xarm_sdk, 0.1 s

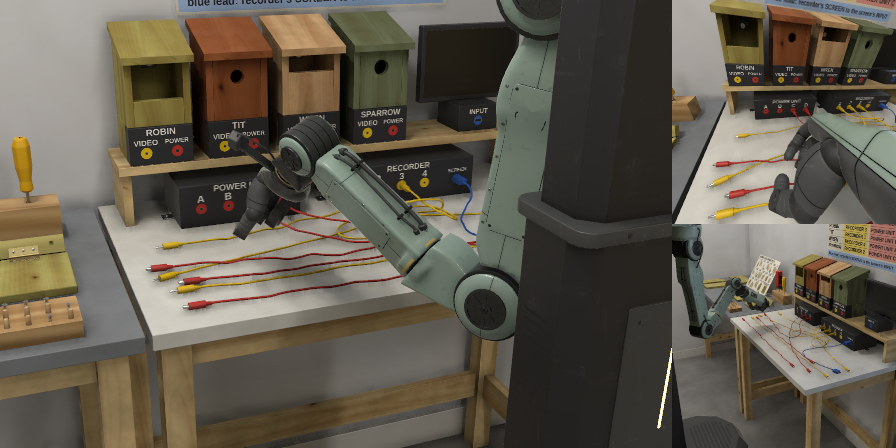R 523 258 96, 25 44 -86, 87 -49 1, 13, tips 22 34 129, 23 79 131, 8 53 90, -14 49 80. Base. Camera -778 624 630, 86 -35 -36, -38 -93 1
arm.set_servo_cartesian([523.4, 257.8, 95.8, 179.6, -30.4, 60.6])
arm.set_gripper_position(93)
arm.move_thumb(21.9, 34.1, 129.0)
arm.move_index(23.0, 79.1, 130.8)
arm.move_middle(8.2, 52.6, 89.6)
arm.move_ring(-13.8, 48.5, 79.9)
base.move(0.0, 0.0, 0.0)

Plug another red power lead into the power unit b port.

arm.set_servo_cartesian([480.1, 279.9, 87.8, 180.1, -30.9, 69.3])
arm.set_gripper_position(94)
arm.move_thumb(21.8, 34.3, 129.0)
arm.move_index(23.2, 79.5, 131.1)
arm.move_middle(8.2, 52.6, 89.8)
arm.move_ring(-13.8, 48.4, 79.2)
base.move(-0.1, 0.0, 0.0)
